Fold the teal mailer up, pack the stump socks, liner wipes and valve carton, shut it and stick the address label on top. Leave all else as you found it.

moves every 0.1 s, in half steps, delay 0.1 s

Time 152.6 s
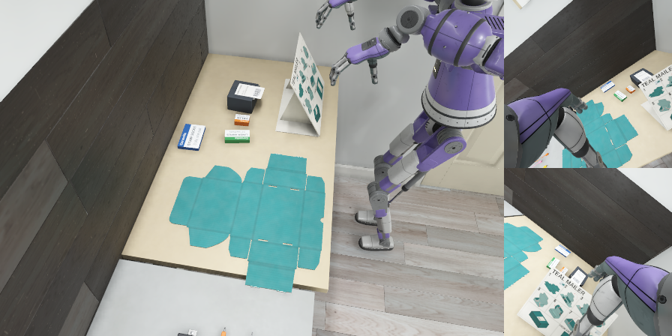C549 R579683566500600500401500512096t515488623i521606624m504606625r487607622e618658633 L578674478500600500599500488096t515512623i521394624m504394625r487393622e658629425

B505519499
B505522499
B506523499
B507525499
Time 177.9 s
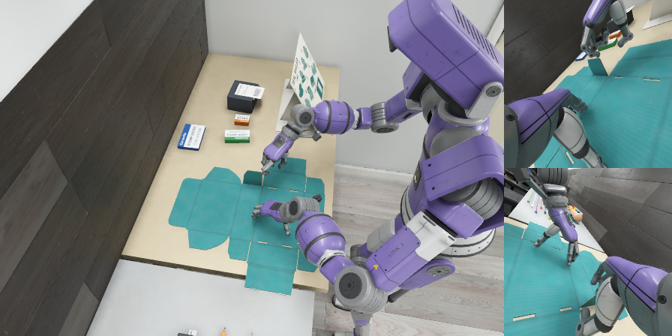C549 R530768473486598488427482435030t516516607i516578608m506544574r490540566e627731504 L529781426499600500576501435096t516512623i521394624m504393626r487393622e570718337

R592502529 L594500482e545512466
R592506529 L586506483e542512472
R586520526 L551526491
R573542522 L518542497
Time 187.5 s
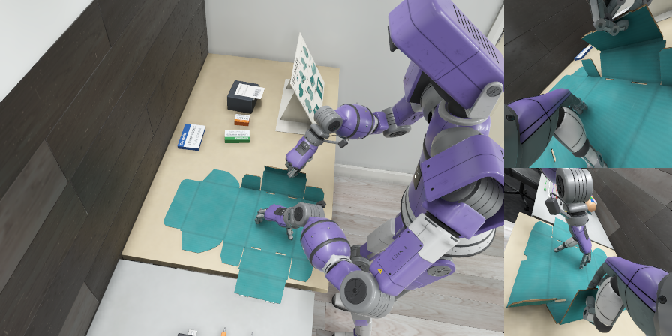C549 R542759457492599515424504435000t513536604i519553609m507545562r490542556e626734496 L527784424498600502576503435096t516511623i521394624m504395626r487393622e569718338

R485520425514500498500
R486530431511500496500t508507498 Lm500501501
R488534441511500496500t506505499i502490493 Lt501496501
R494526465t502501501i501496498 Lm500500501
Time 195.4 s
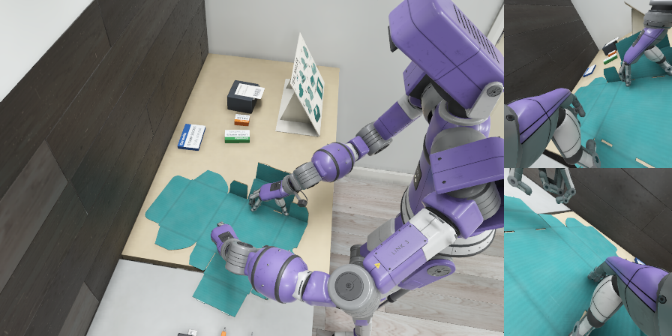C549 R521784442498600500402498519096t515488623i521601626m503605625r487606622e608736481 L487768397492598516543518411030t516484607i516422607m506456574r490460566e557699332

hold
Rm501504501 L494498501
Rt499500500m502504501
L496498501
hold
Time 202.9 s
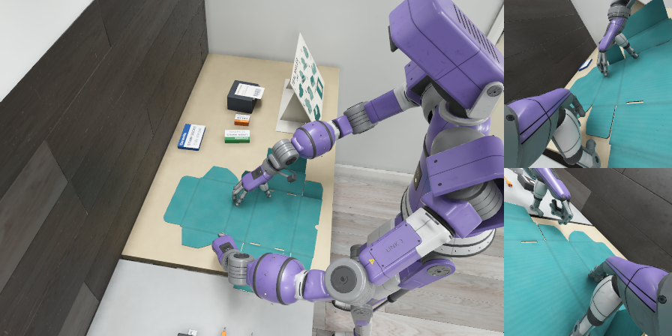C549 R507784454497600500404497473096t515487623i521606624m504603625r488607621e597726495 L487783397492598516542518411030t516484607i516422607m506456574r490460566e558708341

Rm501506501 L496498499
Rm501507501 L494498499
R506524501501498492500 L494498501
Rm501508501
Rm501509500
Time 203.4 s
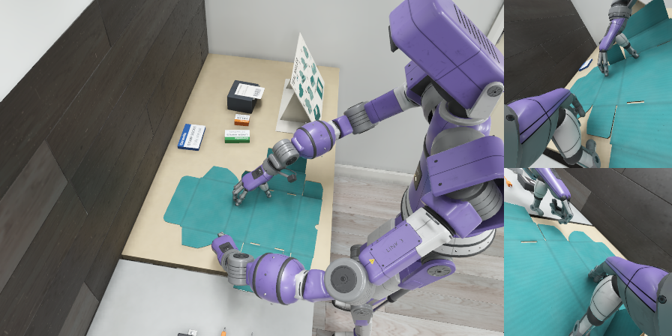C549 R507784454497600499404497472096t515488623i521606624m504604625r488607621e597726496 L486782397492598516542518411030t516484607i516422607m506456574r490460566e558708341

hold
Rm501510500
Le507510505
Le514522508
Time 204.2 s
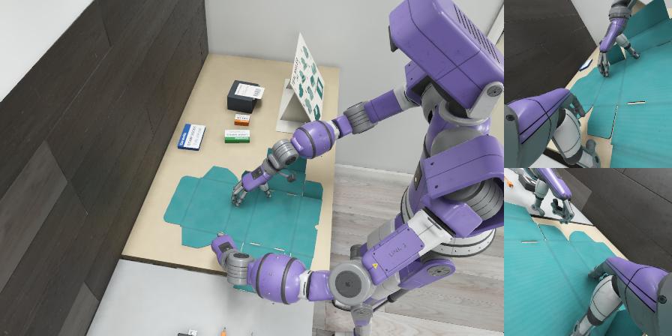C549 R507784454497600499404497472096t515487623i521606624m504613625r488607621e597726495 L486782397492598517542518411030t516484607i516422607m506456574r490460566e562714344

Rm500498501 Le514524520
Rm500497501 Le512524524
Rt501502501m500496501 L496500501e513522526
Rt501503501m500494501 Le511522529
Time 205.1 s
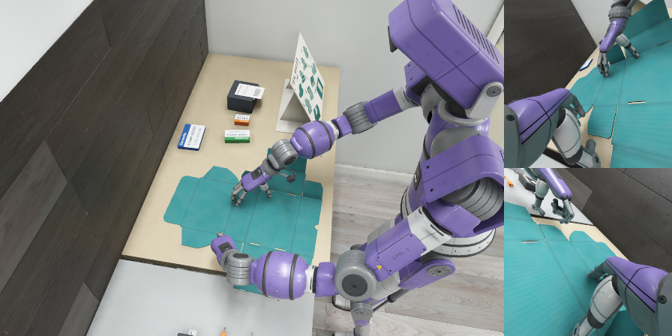C549 R507784454498600499404498472096t515486622i521606624m504612624r488607621e597726495 L486782397492598516542518411030t516484607i516422607m506456574r490460566e566721351

Rt501507502m500487503
Rt501507502m500486503 L497514505500502500500
Rt501508502m500485503 L492534514500504500500
Rm500484503 L496534521500504500500
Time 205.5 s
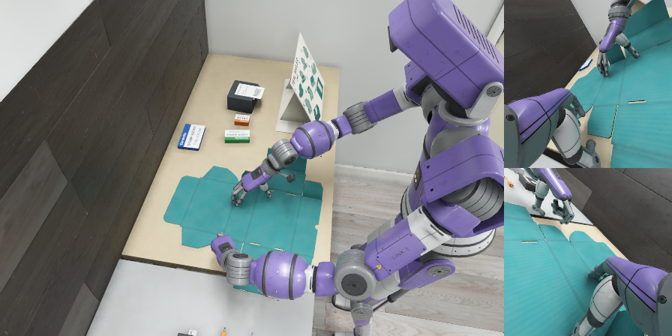C549 R507784454498600499404498472096t515487622i521606624m504612624r488607621e597726495 L485785398492598517541518411030t516484607i516422607m506456574r490460566e564720355

Rt501509502m500483503 L500516524
Rt501510503m500482503 L503504520
Rt501511503m500481503 L505504515
Rm501480503 L502498512
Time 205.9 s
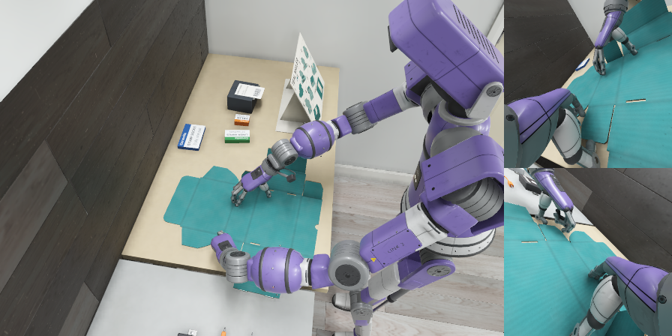C549 R507784454498600499404497472096t515487622i521606624m504612624r488607621e597726495 L485787402492598516540518410030t514485607i516422607m506456574r490460566e563720357

Rt501510502m501479503 L502488512
Rt501508502 L502476514t502498499
Rm501483502 L503468518
Rt501506502 L504462526t503497498
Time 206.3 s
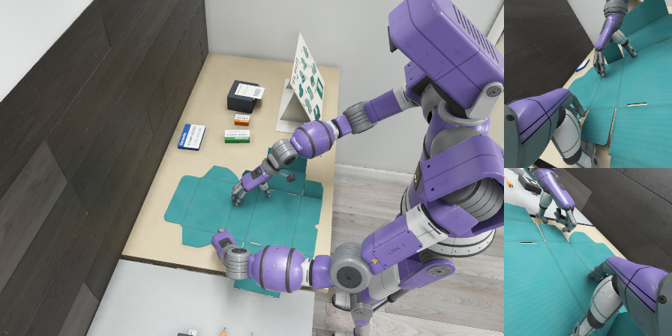C549 R507784454497600499404497472096t515489623i521606624m503606625r488607621e597726496 L486784403492598516540518410031t513485608i516422607m506456574r490460566e565721355

Rt502505501 L508458535t505497498
Rt502504500m502487502 L509464541
Rt502503500m502489502 L510474547
Rm503490502 L513484553t505498499
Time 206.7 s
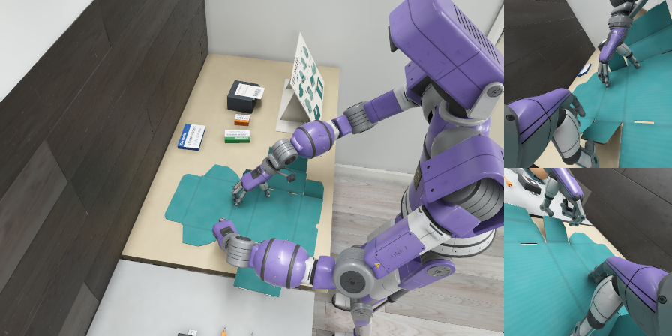C549 R507784454497600500404497472096t515489623i521606624m503602625r488607621e597726496 L487775408492598516540518410029t515484607i516422607m506456574r490460566e566721354

Rm503491502 L515494560
Rm503491502 L517512564
Rm503492502 L515528560t501502500
Rm503493502 L513544553t499504501
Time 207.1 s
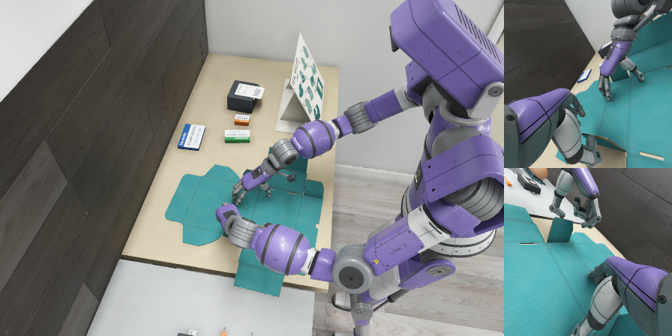C549 R507784454497600500404497473096t515490623i521606624m503603626r488607621e597726495 L490771421493598516540518410024t520478605i516422607m506456574r490460566e566722359

Rm503493502 L508540547t499504501
Rm503495502 L507532537t499503500
L507538529t498503500
Rm503496502 L503536518
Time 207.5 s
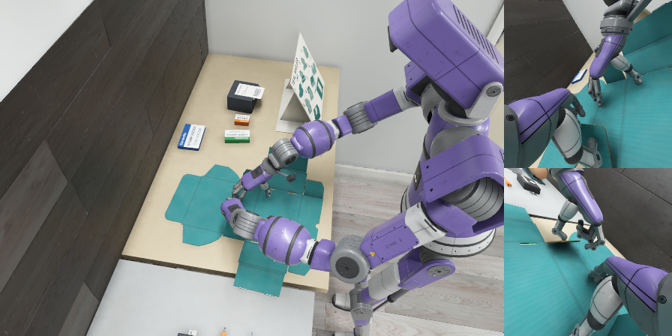C549 R507784454497600500404497473096t516490623i521606624m504603626r488607621e597726496 L492780430493598516540518410029t518483607i516422607m506456574r490460566e567724366

Rm503497502 L502532510t498502500
L499520504
Rm503498502 L498510500t499501500
Rm503499502 L496480489
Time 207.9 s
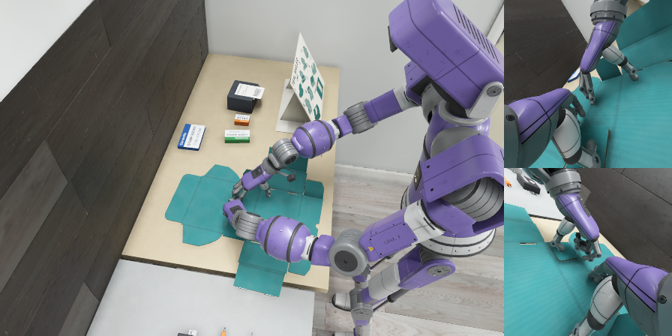C549 R507784454496600500404497473096t516490623i521606624m504603626r488607621e597726496 L493785432493598517540518410030t516485607i516422607m506456574r490460566e566724369

Rm503500501 L491444473
R510514496e494494503 L499426458
R510496496m503501501 L513428447t500499499
R531488491m502500501 L534452441
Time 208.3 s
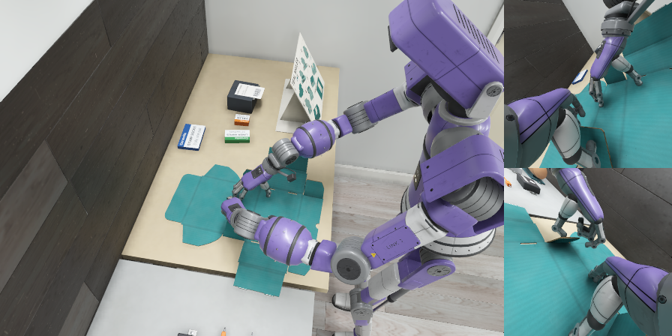C549 R507783454498600500404498473096t516491623i521606624m505605626r488607621e597725497 L493773425492598516540518410031t516485607i516422607m506456574r490460566e569724357

R564488483t499497500m500501500 L556474437
R592496478m498502499 L572490435
R596500477t499497500 L574498436
R594502478m498501499 L572502435e568506433
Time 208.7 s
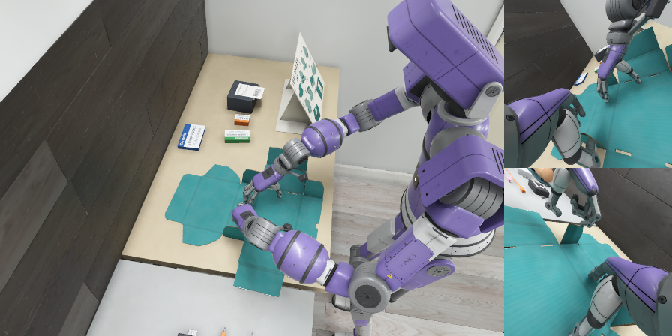C549 R522781450499600500404499472096t515488623i521606624m505605626r488607621e609728501 L505767411492598516540518410029t516484607i516422607m506456574r490460566e581727340

R594502478 L572504435
R593502476 L572504437
R595502475 L574502436
R570516484 L571514439
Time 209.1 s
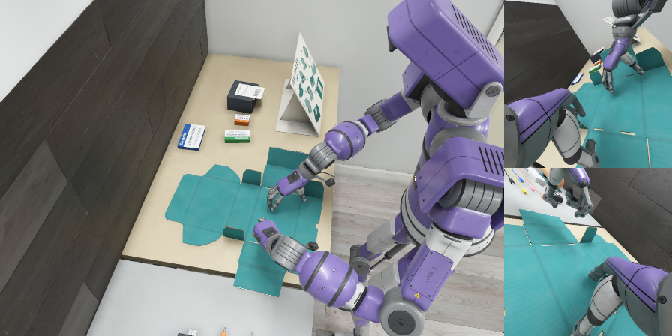C549 R543781445499600500404499472096t515488623i521606624m504606626r488607621e624730504 L521767397492598517540518410029t516484607i516422607m506456574r490460566e597725325

R529536493 L563530444
R506536499 L544556460
Rm500502500 L519580480
R502522502 L505572495
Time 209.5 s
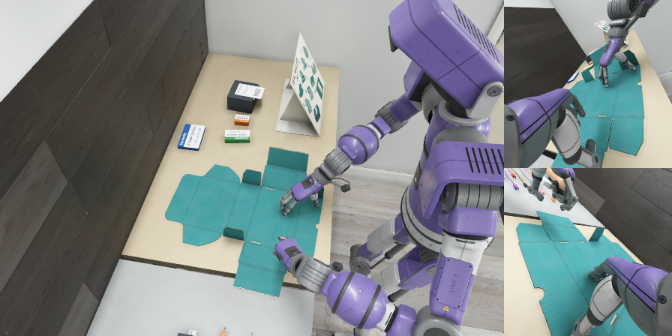C549 R549784444497600499404497472096t515487623i521606624m504605625r488607622e628731503 L533776386492598517540518410029t516484607i516422607m506456574r490460566e607723320

R502522502m501502501 L500534500
Rm501503501
hold
Rm501504502
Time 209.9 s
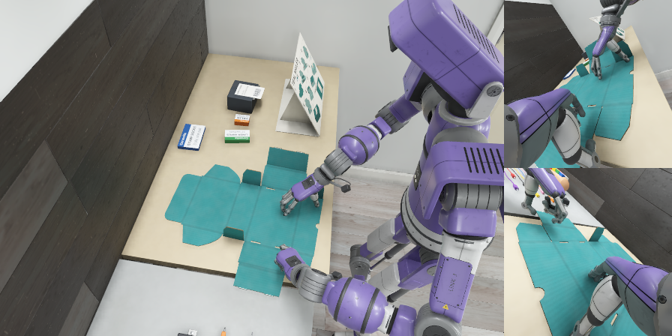C549 R549784444497600499404497472096t515487623i521606624m504605624r488607622e628731503 L534782386492598517540518410029t516484607i516422607m506456574r490460566e607724321

L499514506
Rm501505502 L503534516500502500500
Rt501501500 L504534522
Rm501506501 L504518524
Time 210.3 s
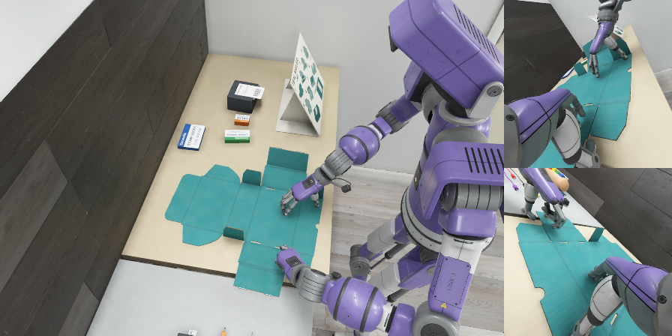C549 R549784444496600499404496472096t515487623i521606624m504605625r488607622e628731503 L535787389493598517539518410029t516484607i516422607m506456574r490460566e607726324

L501504518
Rt501501501 L502502514t501500500
Rm502506500 L502498514
Rm502507500 L502488514t503499500
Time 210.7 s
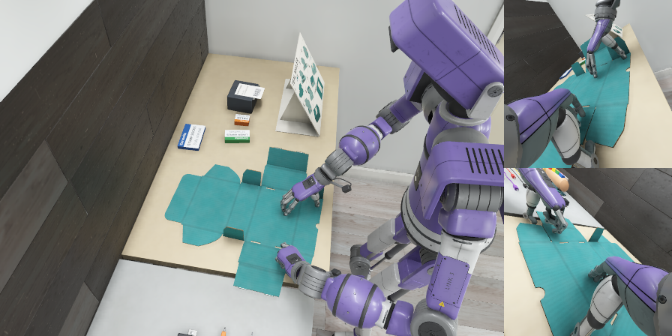C549 R549784444496600499404496473096t514487623i521606624m503605626r488607622e628731503 L535787391492598516539518410031t513485607i516422607m506456574r490460566e607727325

Rt502502501 L503476518
Rm502508500 L506468521t505497498e505502503
L507462529e505504505
L508460537t506495497e501506508
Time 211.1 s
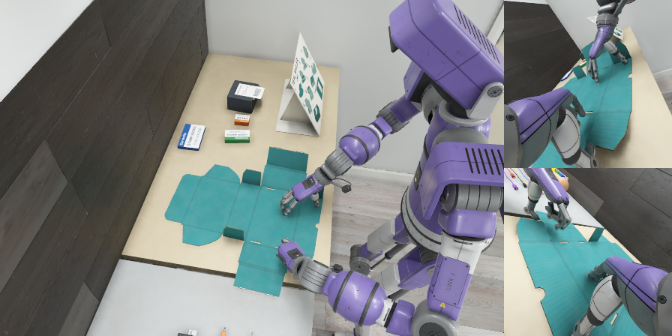C549 R549784444496600500404496473096t513488623i521606624m504608625r488607622e628731503 L536781393492598516539518410032t513487608i516422607m506456574r490460566e607727324

Rt505502501m502505500 L510464545t507495498
Rm502502500 L513474551
Rt507502501m502499501 L515486554t507496498
Rt508502501m502498501 L517496560
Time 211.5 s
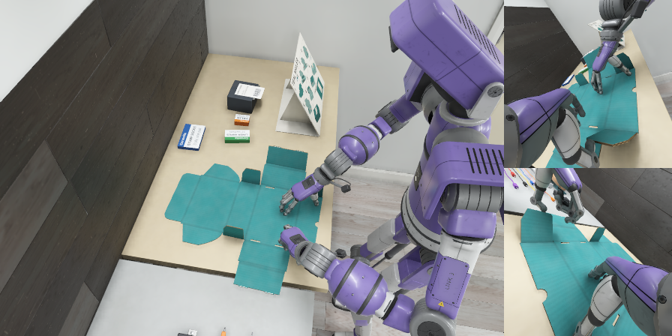C549 R549784444497600500404497472096t511487622i521606624m504612624r488607622e628731503 L537772401492598516539518410027t516481606i516422607m506456574r490460566e606728326

Rt509502501m502497501 L517514562
Rt510503501m502495501 L517528560t502504501
Rm502494502 L515540550t501507502
Rt510504502m501493503 L510532547t500504501
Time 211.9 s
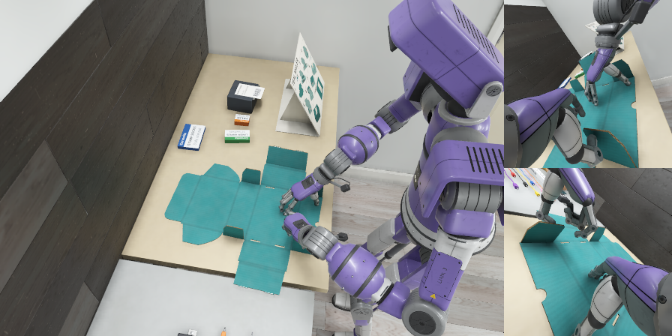C549 R548784444497600500404498472096t513486622i521606624m505612624r488607622e628731503 L541776414493598516539517410027t520481606i516422607m506456574r490460566e607733335

Rt509506502m501492503 L509534539t500504501
Rm501492503 L507538527t499503501
Rt508507502m501491502 L503536518t498503500
Rt508508502m501490502 L502530510t498502500
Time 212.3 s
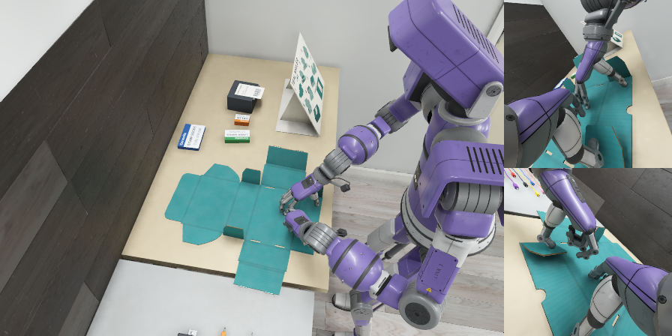C549 R548784444497600500404497472096t516486622i521606624m504611624r488607622e628731503 L543783420493598516539518410030t520485607i516422607m506456574r490460566e608736341

Rt507509503m501489503 L499520504t497501500
Rm501488503 Lt497500500
Rt507509502m501487503 L499482484500504500500t498494499i501506500
Rt506508502m501486503 L497444460500508500500t499488499i501511500e491482457
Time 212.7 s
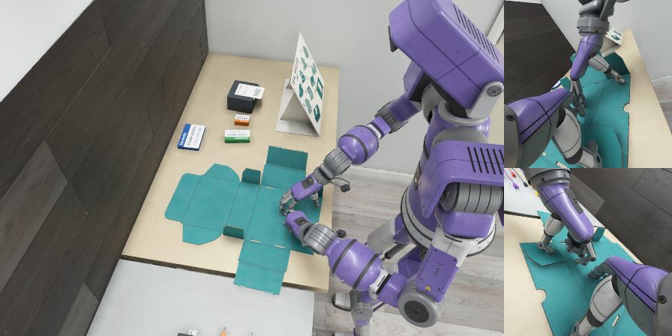C549 R548784444497600500404497472096t516487623i521606624m504611624r488607622e627731503 L543784419493598516538518409029t517484607i516424607m506456574r490460566e608735340

R506510497t506507502m501485503e492498503 L485424440500510500500t501488499i501511500e480470443
R506492497t505507502m501484503 L474430429500512498500t500498500i499500500e469462438
R479484508t503504501m501485502 L456452424500512498500t500500499i500501499m500500498r500500499e460458446
R441488520t497498500m500495501 L439476419500512500500t500497498i501505497m500500497r500500497e456462457
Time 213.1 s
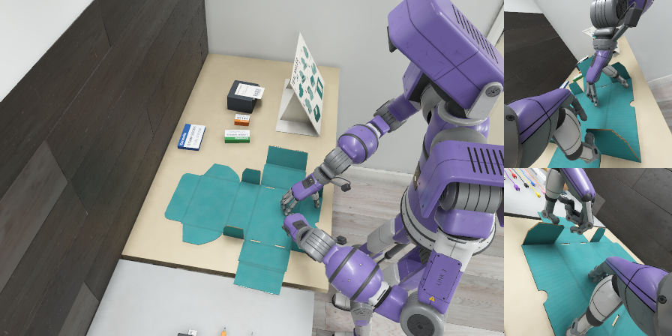C549 R547782444499600500404499472093t521493624i521606624m505596627r488607622e625730504 L537769405494598517531518407017t517475606i517431607m506456574r490460566e602728327

R416494529500502498500t494495499m499507499 L429494417500512500500t500501500i500504500m500500501r500500501e454468471
R412498530m499510498 L427500417500512498500t501497501m500500502r500500501e453474484
R434510520m499508498 L429500421500512498500t500498500i500501501m500500501r500500501
R473534509m500504499 L431502421500512500500t501494498i501505498m500500497r500500497
